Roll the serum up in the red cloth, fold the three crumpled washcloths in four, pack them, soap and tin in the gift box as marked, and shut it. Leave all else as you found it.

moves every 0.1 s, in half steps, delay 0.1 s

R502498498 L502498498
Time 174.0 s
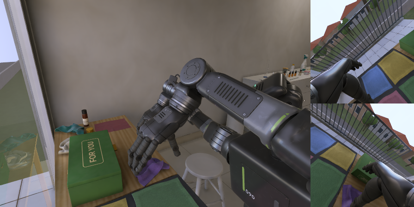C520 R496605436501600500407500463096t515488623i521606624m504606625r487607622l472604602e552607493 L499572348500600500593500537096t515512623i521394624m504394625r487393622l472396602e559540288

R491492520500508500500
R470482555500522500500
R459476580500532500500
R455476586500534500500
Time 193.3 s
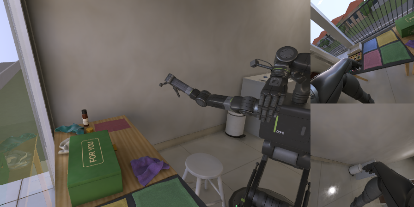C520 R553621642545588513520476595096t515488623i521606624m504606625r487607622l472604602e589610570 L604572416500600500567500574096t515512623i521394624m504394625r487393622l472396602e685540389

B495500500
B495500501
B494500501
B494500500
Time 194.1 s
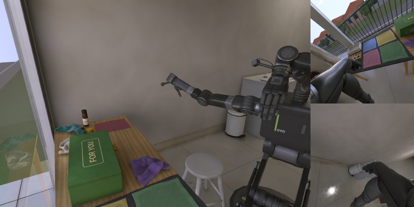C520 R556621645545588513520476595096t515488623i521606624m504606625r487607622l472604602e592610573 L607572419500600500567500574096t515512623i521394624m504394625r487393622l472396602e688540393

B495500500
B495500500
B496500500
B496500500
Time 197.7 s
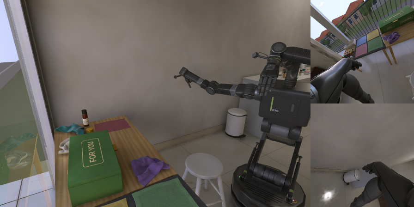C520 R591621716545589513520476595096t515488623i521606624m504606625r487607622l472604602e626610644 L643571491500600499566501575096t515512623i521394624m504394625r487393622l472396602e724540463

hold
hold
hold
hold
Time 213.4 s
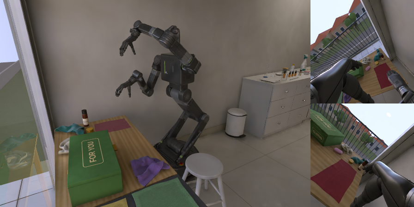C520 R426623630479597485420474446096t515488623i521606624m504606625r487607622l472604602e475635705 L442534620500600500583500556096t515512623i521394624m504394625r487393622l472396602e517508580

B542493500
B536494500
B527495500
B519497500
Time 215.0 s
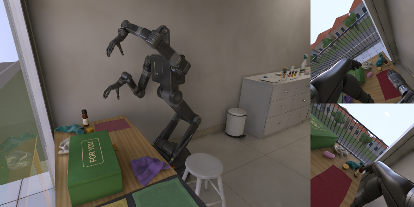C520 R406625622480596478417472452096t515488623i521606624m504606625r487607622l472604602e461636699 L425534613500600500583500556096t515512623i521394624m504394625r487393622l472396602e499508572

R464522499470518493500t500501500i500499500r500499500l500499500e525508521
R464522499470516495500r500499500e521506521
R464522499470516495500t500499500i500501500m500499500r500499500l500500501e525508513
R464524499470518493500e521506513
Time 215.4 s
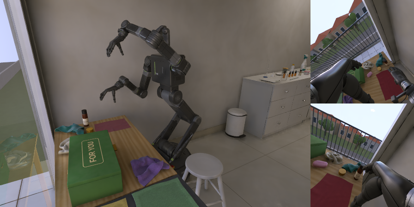C520 R398630621481589460411467469096t515489623i521605624m504605625r488605622l472603602e466638702 L425534613500600500583500556096t515512623i521394624m504394625r487393622l472396602e499508572

R466524497470518493500t500501501i500499501m500499500r500499500e513502516
R466524497472518495500e514502509
R464524499472518495500i500498501m500499500r500499500l500499501e514504505
R464524499470516495500e508502506
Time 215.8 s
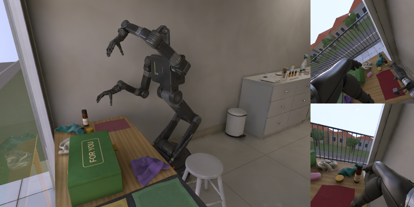C520 R390635620479580444406467489096t515491624i521602625m504604625r488604622l472603603e469639705 L425534613500600500583500556096t515512623i521394624m504394625r487393622l472396602e499508572

R466524497470516493500t500501500m500499500r500499500e504500506
R466522497470518493500m500499500e504500500
R466522497472518495500i500499500m500498500r500499500e504502496
R466524497472518495500r500499500e506502490
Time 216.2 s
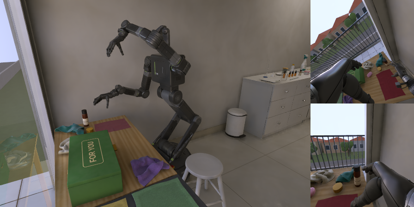C520 R382641619474567431404471508096t515492624i521602625m504603625r488603622l472601604e470639705 L425534613500600500583500556096t515512623i521394624m504394625r487393622l472396602e499508572

R466524497470518493500t500501500i500499500r500499500l500499500e505502484
R466524497470516493500r500499500l500499500e505502478
R466524495472516495500i500499500m500499500r500499500e507504472
R466524495472518495500e512504457
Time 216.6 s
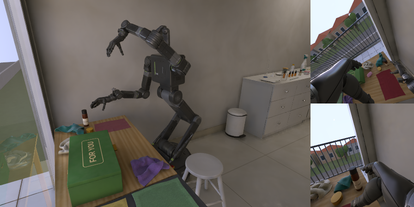C520 R373646618468552421405480525093t515493624i521601625m504601625r488602622l473597606e471639701 L425534613500600500583500556096t515512623i521394624m504394625r487393622l472396602e499508572

R466524495470518493500t500501500i500499500m500499500r500499500e518502445
R466524495470518493500m500499500r500499500
R466524497472518493500i500499500m500499500r500498500l499503499
R468526497472518493500m500499500
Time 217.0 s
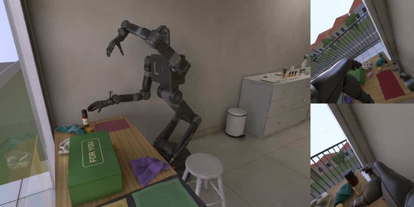C520 R365651617460536416409492540091t515494624i521600625m504600625r488601622l473597606e474639688 L425534613500600500583500556096t515512623i521394624m504394625r487393622l472396602e499508572

R470522495474516495500r500499500e500492444
R482514495484510497500
hold
hold
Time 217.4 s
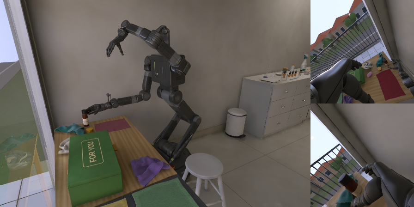C520 R360654616454526415412500547091t515494624i521599625m504600625r488600622l472600605e474638681 L425534612500600500583500556096t515512623i521394624m504394625r487393622l472396602e499508572

hold
hold
hold
R504498502
hold
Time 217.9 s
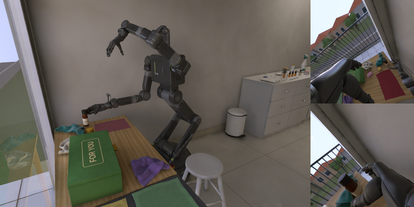C520 R361654616454526415412500548091t515494624i521599625m504600625r488600622l472600605e474638681 L425534613500600500583500556096t515512623i521394624m504394625r487393622l472396602e499508572

hold
R502496500
hold
R500498496t500505500i500497500m500497500r500497500l500499501
R489504480t500505501i500499500m500499500r500496500l500497502
R481508463t500511502i500496501m500497501r500494500l500495502
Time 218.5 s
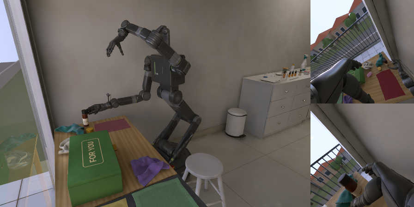C520 R360654616454526415412500548087t515496624i521597626m504598625r488598622l472599605e473638679 L425534613500600500583500556096t515512623i521394624m504394625r487393622l472396602e499508572

R476510453t500505500i500496500m500496500r500496500l500497501e472478449
R476512451i500493500m500492500r500495500l500496502e470474447
R474510453i500492499m500490499r500495500l500494502e470468439
R478510457t500503500i500497500m500495500r500495500
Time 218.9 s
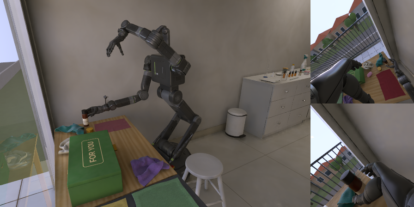C520 R355657606454526415412500547074t515503625i521591626m504592625r488592622l472594607e467632667 L425534612500600500583500556096t515512623i521394624m504394625r487393622l472396602e499508572

R489504472t500501500i500501500m499500500r500496500
R500500490t500508500i500498500m500499500
Rt500501500i500498500m500498500
Rt500503500i500499500m500498500r500496500l500497500
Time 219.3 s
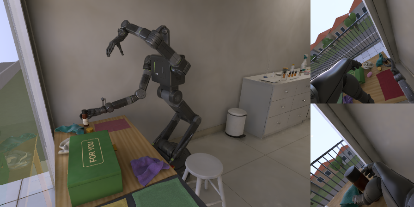C520 R352658601454526415412500547067t515507624i521589626m504589625r488588622l472589609e465629662 L425534612500600500583500556096t515512623i521394624m504394625r487393622l472396602e499508572

Rt500510500i500495500m500495500r500495500l500495500
Rt500504500i500496500l500494500
Rt500504500m500495500r500495500l500494500
Rt500503500i500496500m500495500r500495500l500494500
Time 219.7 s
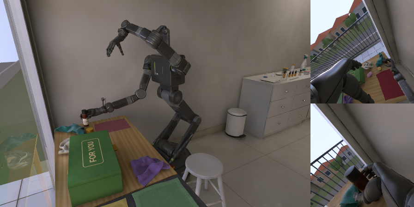C520 R352658601454526415412500548056t515513625i521584626m504584625r488583622l472583609e465629662 L425534612500600500583500556096t515512623i521394624m504394625r487393622l472396602e499508572

R502496500i500496500m500495500r500495500l500494500
Ri500495500m500495500r500495500l500494500
Rt500504500i500495500m500495500r500495500l500494500
Ri500495500m500495500r500495500l500494500
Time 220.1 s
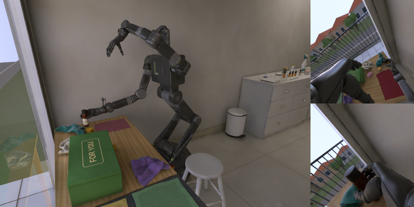C520 R352658601454526415412500548048t515516625i521580626m504578625r488577622l472576609e465629662 L425534612500600500583500556096t515512623i521394624m504394625r487393622l472396602e499508572

Rt500504500i500495500m500495500r500495500l500494500
Rt500504500i500495500m500495500r500495500l501495500
Rt500505500i500494500m500495500r499500500l501495500
Rt499500500i500494500m500495500l500495500
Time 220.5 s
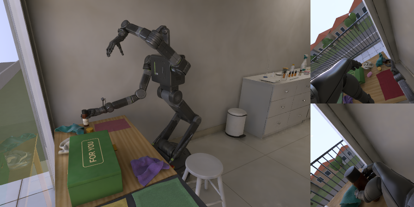C520 R352658601454526415412500548038t515519625i521573626m504572625r488572622l472569609e465629662 L425534612500600500583500556096t515512623i521394624m504394625r487393622l472396602e499508572

Ri500494500m500499500l500495500
Ri500494500l500496500
Rt500508498i500498499m500498499r500499500l500501500
Rt501517497i500495498m500496499r501498500
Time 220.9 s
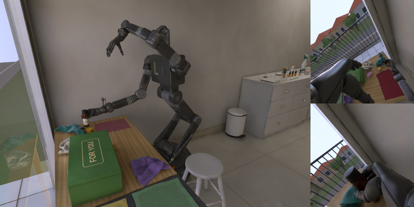C520 R352658601454526415412500548036t515518625i521568626m504571625r487573622l472563609e465629662 L425534612500600500583500556096t515512623i521394624m504394625r487393622l472396602e499508572

Rt502525494i500492497m500494498r501497499
Ri500489497r500497499
Ri500488497m500492498
hold
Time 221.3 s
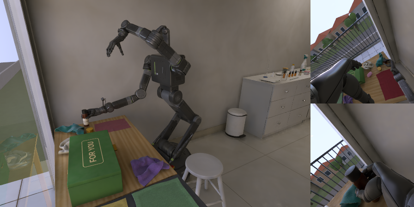C520 R352658601454526415412500548032t516523624i521569625m504571625r487572621l472566609e465629662 L425534612500600500583500556096t515512623i521394624m504394625r487393622l472396602e499508572

Rt500520495
hold
R502496500
R504482502
R506464504e503514528
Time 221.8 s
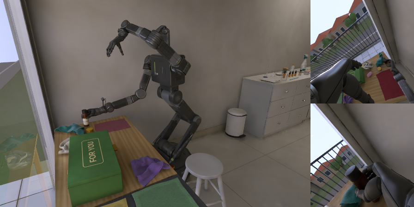C520 R353657601454527415412500548031t515523624i521567625m503570625r487571621l472566609e465629663 L425534612500600500583500556096t515512623i521394624m504394625r487393622l472396602e499508572

R506454504e498518542
R510458504t501512497i500494499m501495499l501499500e492518548
R520472501512494502500r501499500l501497500
R534488499526488501500m500497500e475516581
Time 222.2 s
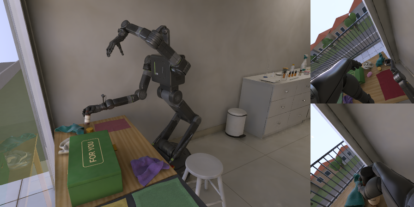C520 R355650602455529416412498547005t516539621i521556623m504561623r487570621l472567609e464633673 L425534613500600500583500556096t515512623i521394624m504394625r487393622l472396602e499508572

R544500496532484499500t500507498i499497500m500497500
R546502496534484499500t500509498i499496500r500499500l502496499
R544502496534484499500t500509497m500498500
R544502494534484499500t500511497i500496499m500498500e470496549
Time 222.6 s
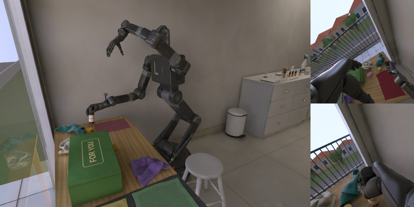C520 R364652602464550421407489535004t516538622i520555623m504558623r488568621l472567609e460635687 L425534613500600500583500556096t515512623i521394624m504394625r487393622l472396602e499508572

R544500494534482499500t500512496i500496499m500498500l501497500e468492543
R542500496534482501500r500499500e473492533
R544500496532484499500e479492523
R544502494532486499500e481490515
